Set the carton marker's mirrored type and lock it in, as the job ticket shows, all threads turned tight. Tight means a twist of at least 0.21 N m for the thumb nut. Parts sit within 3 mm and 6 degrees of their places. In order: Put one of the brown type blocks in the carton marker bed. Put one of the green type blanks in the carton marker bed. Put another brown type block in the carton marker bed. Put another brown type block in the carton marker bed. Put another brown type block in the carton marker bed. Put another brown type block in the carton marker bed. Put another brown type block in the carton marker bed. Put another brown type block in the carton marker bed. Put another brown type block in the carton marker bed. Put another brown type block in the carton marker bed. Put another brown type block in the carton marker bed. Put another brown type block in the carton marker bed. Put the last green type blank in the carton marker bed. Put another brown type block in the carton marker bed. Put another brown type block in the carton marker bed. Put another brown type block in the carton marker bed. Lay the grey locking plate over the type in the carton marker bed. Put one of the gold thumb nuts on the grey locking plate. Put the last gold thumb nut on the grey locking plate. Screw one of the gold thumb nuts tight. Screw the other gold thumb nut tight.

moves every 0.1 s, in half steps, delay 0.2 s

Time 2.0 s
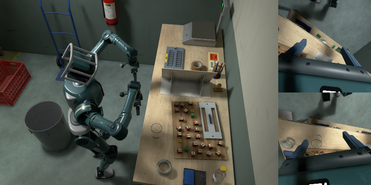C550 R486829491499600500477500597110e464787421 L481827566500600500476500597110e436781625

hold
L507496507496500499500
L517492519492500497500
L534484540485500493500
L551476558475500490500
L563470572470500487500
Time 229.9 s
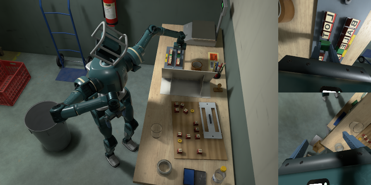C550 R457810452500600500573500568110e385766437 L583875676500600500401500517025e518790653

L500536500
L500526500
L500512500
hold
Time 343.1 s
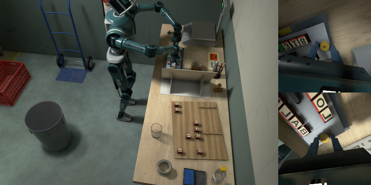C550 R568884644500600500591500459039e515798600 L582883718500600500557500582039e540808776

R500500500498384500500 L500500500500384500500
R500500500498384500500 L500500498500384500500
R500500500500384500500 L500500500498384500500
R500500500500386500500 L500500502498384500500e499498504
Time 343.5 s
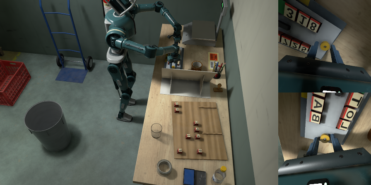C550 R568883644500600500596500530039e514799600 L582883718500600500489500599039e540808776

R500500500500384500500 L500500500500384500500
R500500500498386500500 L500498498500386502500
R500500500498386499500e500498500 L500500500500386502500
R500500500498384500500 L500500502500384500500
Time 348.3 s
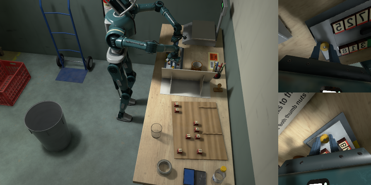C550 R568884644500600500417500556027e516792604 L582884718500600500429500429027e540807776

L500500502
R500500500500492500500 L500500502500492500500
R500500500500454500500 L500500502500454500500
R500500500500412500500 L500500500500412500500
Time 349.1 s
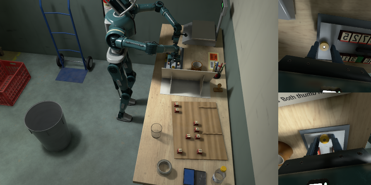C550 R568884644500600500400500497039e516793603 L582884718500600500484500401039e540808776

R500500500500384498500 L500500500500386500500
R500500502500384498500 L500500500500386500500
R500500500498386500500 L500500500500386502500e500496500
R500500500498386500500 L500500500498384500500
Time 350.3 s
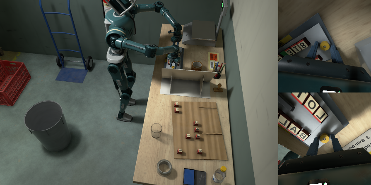C550 R568884644500600500581500441039e515798600 L582884718500600500573500568039e540808776

R498500500498384500500e500502498 L500500502500386502500
R500500500498384500500 L500498500500384500500
R500500500500384500500 L500500500500384500500
R500502500500384500500 L500502500500384500500
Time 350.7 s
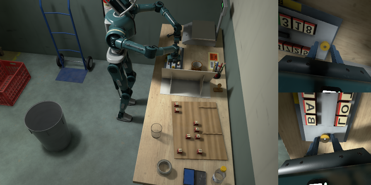C550 R567884644500600500598500520039e514800600 L582883718500600500500500600039e540808776

R500500500500386500500 L500502500500386500500
R500500500498384500500e500498502 L500500500500384500500e499502502
R500500500498384500500 L500500500500384500500
R500500500500386500500 L500498500500386500500e500500500
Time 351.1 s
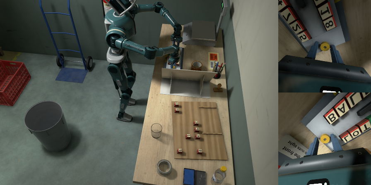C550 R567884644500600500551500586039e514801599 L582884718500600500426500567039e540810777

R500500500500386500500 L500500500500386500500
R500500500500392498500 L500500500500392500500e499500502
R500500500498430499500 L500500500500430500500
R500500500500472500500
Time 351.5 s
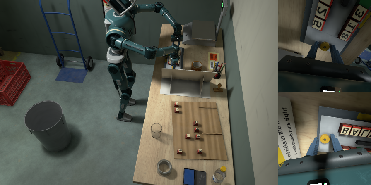C550 R568884644500600500472500596039e514801599 L582884718500600500400500491039e540810777

L500500498500496500500
R500500500500500500461 L500500500500500500461
hold
L500500500
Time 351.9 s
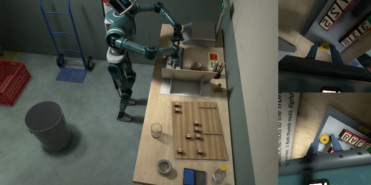C550 R567884644500600500452500588039e514802599 L582884717500600500405500470039e540810777

hold
hold
hold
hold
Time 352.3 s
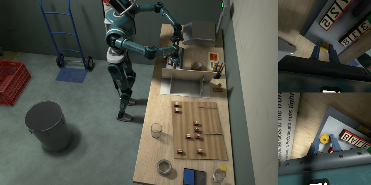C550 R567884644500600500452500588031e514801599 L581884718500600500405500470026e540810777

hold
R500500500500508500500 L500500500500508500500
R500500500500546500500 L500500500500546500500
R500500500500588500500 L500500500500588500500e500498500
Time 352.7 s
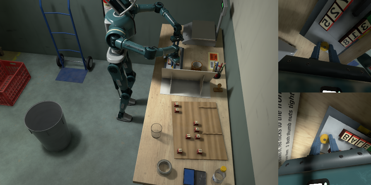C550 R568884644500600500452500588027e514801599 L581884718500600500404500471026e540810777

R500500500502612501500 L500502500500610500500
R500500498502616500500e502492500 L500502500500614500500e500496500
R500500498502616500500 L502502500500614500500
R501500498502614500500 L502500501500616500500e502494500
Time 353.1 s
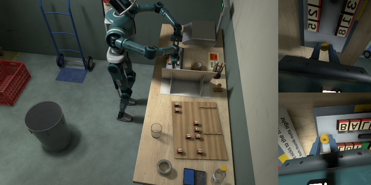C550 R567884644500600500513500599027e514801600 L581884718500600500405500531025e540810777

R501500498502614500500 L502500501498616500500
R500500498502616500500e502494501 L502500500500614500500
R499500496500616500500 L504502499500614498500
R499500496500616500500 L504502499500616498500
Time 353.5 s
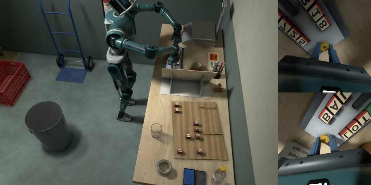C550 R568884644500600500581500558026e514801600 L581884718499600500459500591025e540809777

R499500496502614500500 L504502499500616498500e500498500
R499500496502616500500 L503502497498616499500
R499500496500616502500e499490504 L503502497498614499500e500496500
R497500497500616502500 L503502497498614499500
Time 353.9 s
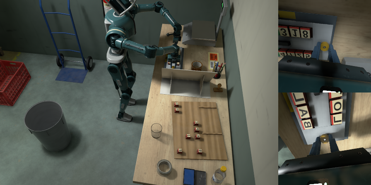C550 R568884644501600501598500479026e515799600 L581884718499600500540500592025e540809777

R500500498500616500500 L503502495498616499500
R500500498500616500500 L503502495498616499500e500496500
R500500498500614502500 L503502495498616499500
R500500498502614501500 L501500496498616499500
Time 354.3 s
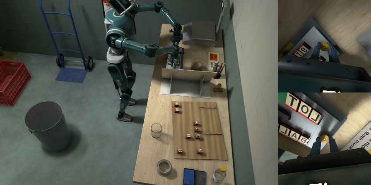C550 R568884644500600500559500419025e515798601 L581884718500600501590500543025e540809777

R500500498502616500500 L501500496498616499500
R500500498502616500500e501488504 L501500496498616500500e501494498
R500500498502616500500 L501500496498614500500
R500500498502616500500 L499502496498616499500
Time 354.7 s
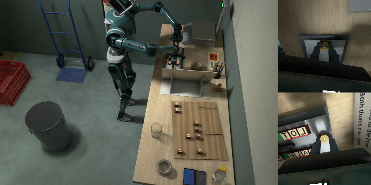C550 R568884644500600500471500404025e515797601 L582884718500600500588500453025e540808777

R500500498502616500500 L499502496498616499500
R500500498502616500500 L499502496500616500500e500500498
R500500498502616500500 L499502496500616500500
R500500498502616500500 L497502497500616500500e500496500
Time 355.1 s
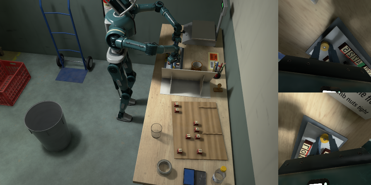C550 R568884644500600500410500457025e516795602 L582884718500600500525500403025e540808776

R500500498502616500500e501486506 L498502499500618498500
R500500498500608500500 L498502499498610500500
R499500496500570500500 L498502499500570500500
R499500496500528500500 L498500499500528500500
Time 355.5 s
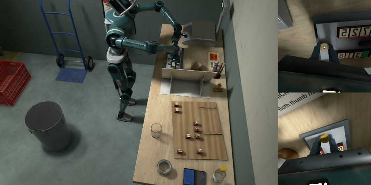C550 R568884644500600500407500537025e516793603 L582884718500600500446500416025e540807776

hold
R498500499500500500500
hold
hold
R500500498500500500514 L500500500500498500514
